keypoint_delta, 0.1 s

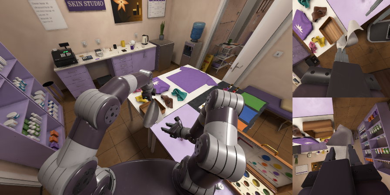R 139 660 353, -55 61 57, -72 0 -69, 43. L 24 478 463, 14 95 27, -24 30 -92, 2. Base. Camera 1755, 0 71 71, 100 0 0

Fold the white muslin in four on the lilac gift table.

R500500500 L500500500501498504499501496
